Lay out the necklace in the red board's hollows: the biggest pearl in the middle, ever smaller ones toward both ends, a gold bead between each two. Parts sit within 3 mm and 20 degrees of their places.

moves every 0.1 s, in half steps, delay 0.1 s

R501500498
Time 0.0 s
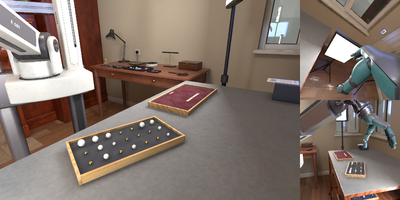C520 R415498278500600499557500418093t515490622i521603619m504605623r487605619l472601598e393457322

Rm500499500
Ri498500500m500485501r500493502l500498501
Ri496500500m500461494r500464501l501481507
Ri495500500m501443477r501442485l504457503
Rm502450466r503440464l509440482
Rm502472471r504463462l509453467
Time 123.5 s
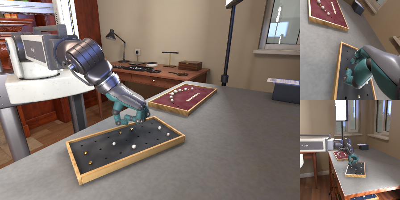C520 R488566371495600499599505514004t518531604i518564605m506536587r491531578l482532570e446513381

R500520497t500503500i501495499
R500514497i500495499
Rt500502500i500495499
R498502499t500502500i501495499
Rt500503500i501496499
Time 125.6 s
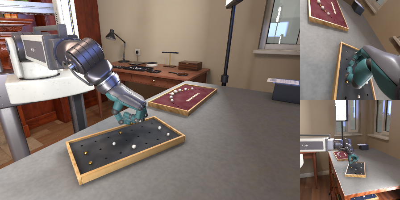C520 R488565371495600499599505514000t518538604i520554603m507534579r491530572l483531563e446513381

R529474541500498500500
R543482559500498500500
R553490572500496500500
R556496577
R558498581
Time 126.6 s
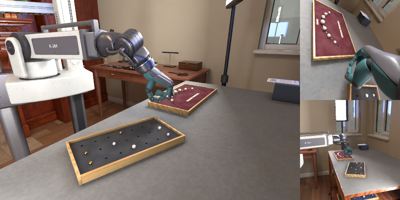C520 R512559405494600499598506519000t518538604i520554603m507534578r491530572l483531563e466509408

R553508572501496498500
R545516563
R533524546501498498500
R520530526
R508530509
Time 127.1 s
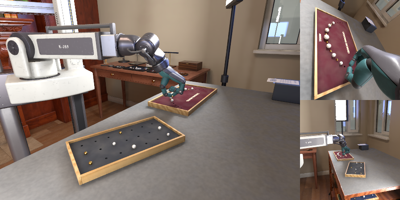C520 R525563424494600499598506521000t518538604i520554603m507534578r491530572l483531563e477511422

R502528501
R500520497
R500512497
R500506497
hold
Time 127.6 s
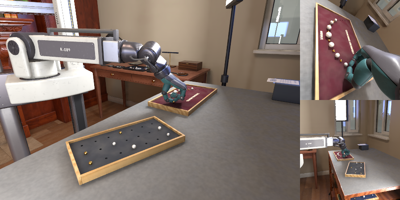C520 R526569425495600499598505521000t518538604i520554603m507534578r491530572l483531563e478516423

hold
hold
R498500496t500501500i501498499r500500499l501500500
Rt500500499i500499500r500500501l501500500
Rt500499500i500501500r499500500l500500501
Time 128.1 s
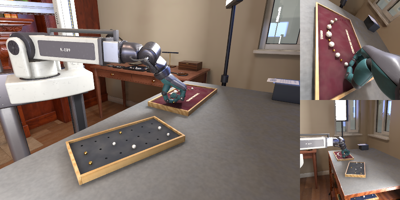C520 R526569425495600499598505521000t518538604i520554603m507534578r492530572l483531563e478517423

R500500497t500499500r500500499l500500501
Rt500498500i500502500r500500499
Rt500498500
Rt500499500
R500490497t500496500i499506501m500501503r500501502l500500502
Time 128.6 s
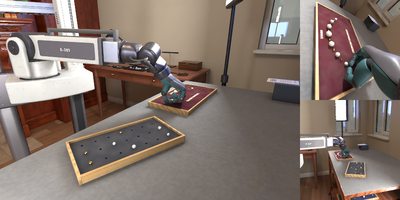C520 R526570425495600499598505521000t518536604i520555603m507534578r491530572l483531563e478517423

R498476496t500493501i498509501m500501505r500501503l500500504
R490462487500498500500t500494500i498508501m500501505r500501503l500500504
R479456471t500497500m500501505r500501503
R459464445500498500500t500500499m500501503l500501503
R441478423500498500500t500501500m500501502r500500502
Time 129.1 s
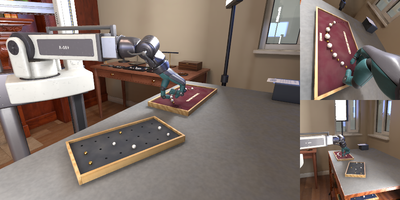C520 R524563422495600499597505522006t518529604i518565605m507535584r492531576l483530567e476511421

R431488410500496500500
R428496408l500501502
R429500406502498501500m500500501
R429502406500498503500
R429502406499496502500
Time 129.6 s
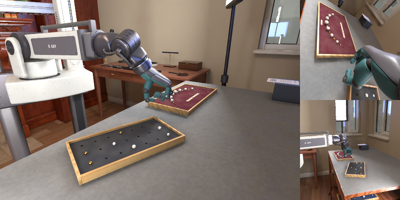C520 R507559401496600499597504524006t518530604i518565605m507536586r492531579l482532570e461509403

R428500408
R429502406499498502500
R430504407500498503500
R437510418
R449516432499498502500
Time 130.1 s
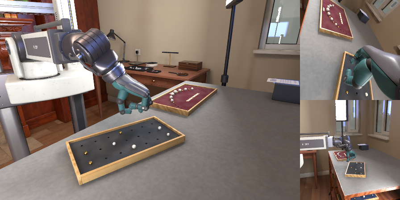C520 R488560377496600499596505527006t518530604i518565605m507536587r492531579l482532570e447509384

R465520454499496502500
R481522472
R491516488
hold
hold
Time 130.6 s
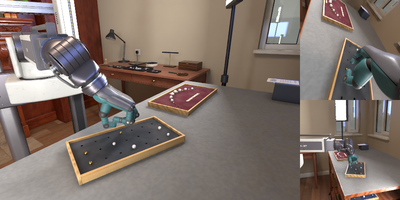C520 R480564366495600499596505528006t518530604i518565605m507536587r492531579l482532570e441513374

R501500498
hold
hold
R500510497t500503500i500498500
R500522497t500505500i501495500
R500524497
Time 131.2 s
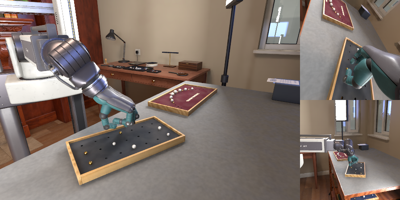C520 R480566366495600498596505528004t518531604i518564605m507536587r492531579l482532570e442513375

R500520497t500503500i501495499
R500514497i501495499
Rt500502500i501495499
R500502500t500502500i500495499
Rt500503500i500496499
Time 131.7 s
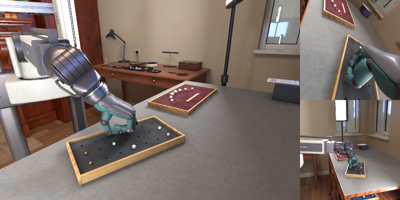C520 R480570366495600498596505528000t518536604i520556604m507536587r492531579l482532570e442517374

hold
R500500497t500501498i500498498m500500499r500500498l500500499
Rm500499496r500499496l501500497
R500500497t500502498i500497498m500498496
R500498497m500498496r500499496l501499497
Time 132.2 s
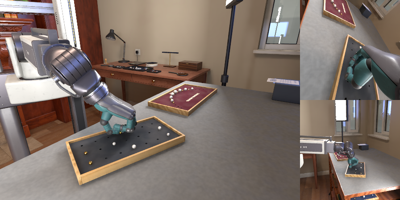C520 R480570366495600498596505528000t518537604i520554603m507535584r492531576l482532568e442517375

R500496497m500499496r500499496l501500497
R500490497i501497498r500499496
R498484499
R498480499t500501499m500500498r500500497
R500480500
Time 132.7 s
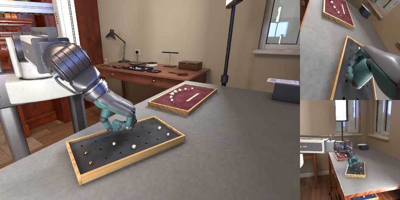C520 R480567366495600498596505528000t518538604i520554603m507534580r492530572l483532564e442515374

R501486498
hold
hold
hold
R505488507500494500500
R515476520500486500500
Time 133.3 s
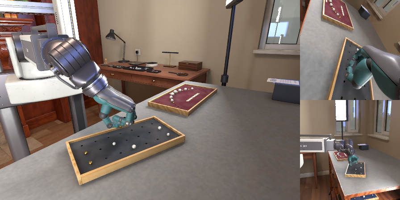C520 R480565366495600498596505528000t518538604i520554603m507534579r492530571l483532564e442513375

R532474540500482500500
R547482560500480500500
R557490573500478500500
R561496578500476500500
R561498581500476500500
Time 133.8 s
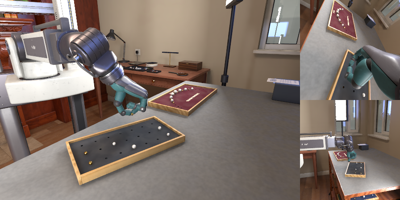C520 R490560379495600497590506543000t518538604i520554603m507534579r492530571l483532564e451509382

R563500582500476500500
R563500582502478501500
R563500582502478501500
R563500582501476498500
R563500582501476498500
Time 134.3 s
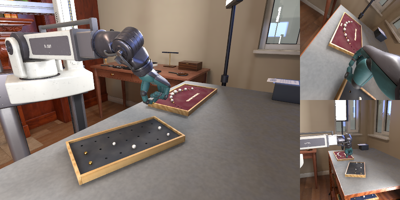C520 R506560401494600495579508561000t518538604i520554603m507534579r492530571l483532564e468508396

R563500582501478498500
R564500581500478500500
R564500581500476500500
R564500581501476498500
R563500582503476500500
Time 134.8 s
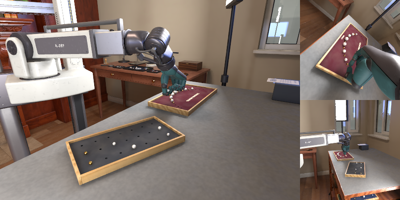C520 R523560423495600492564509576000t518538604i520554603m507534579r492530571l483532564e487508411

R563500582502478501500
R563500582500478500500
R563500582501476498500
R564500581501476498500
R562500579500478500500
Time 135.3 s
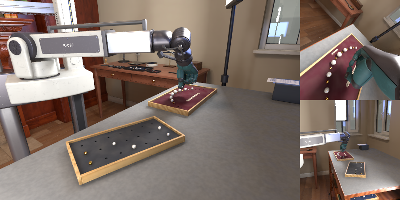C520 R539560445496600491546510588000t518538604i520554603m507534579r492530571l483532564e508508427

R561500581500478500500
R560502580501476498500
R554508570501478498500
R545512556500480500500
R528516535500484500500
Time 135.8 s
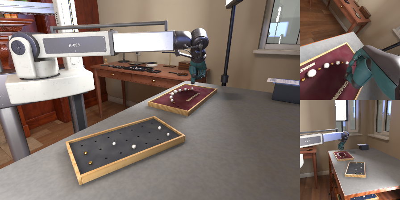C520 R555561466497599490526510596000t518538604i520554603m507534579r492530571l483532564e528508444

R515518520503486500500
R505512507503492500500
hold
hold
hold
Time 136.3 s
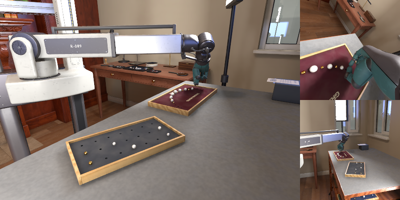C520 R560564472498599490516510598000t518538604i520554603m507534579r492530571l483532564e535511449

hold
R501508496
R501516496
R498520496
R498518496
R500512497
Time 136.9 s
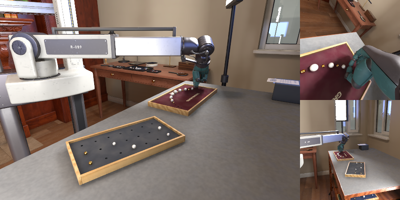C520 R560568472498599490517510598000t518538604i520554603m507534579r492530571l483532564e535514449

R500508497
hold
hold
hold
R501500498t500501500i500498499r500500499
R501502498t500499500i500499500r500500501
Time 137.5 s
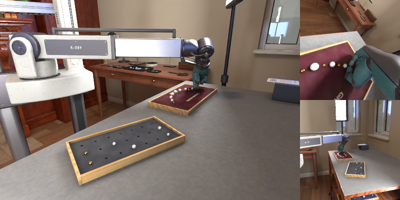C520 R560569472498599490517510598000t518538604i520554603m507534579r492530571l483532564e535516449

Ri500501500r499500500
Rr500500499
Rt500499500i500502500r500500499
Rt500498500
R500498497
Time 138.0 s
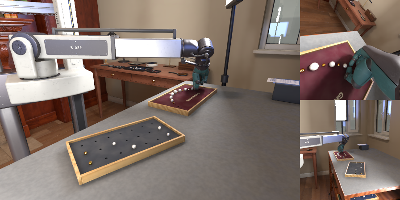C520 R560570472498599490517510598000t518537604i520555603m507534579r492530572l483532564e535516449

R500488497t500495501i499506501m500501503r500500501l500500502
R497474495500502500500t500493501i498509502m500501505r500501503
R492462484500512500500t500492500i498510502m500501506l499500502
R485456468500522500500t500496499m499501505r499501503l500500502
R470464441501530498500r499501503l500501505
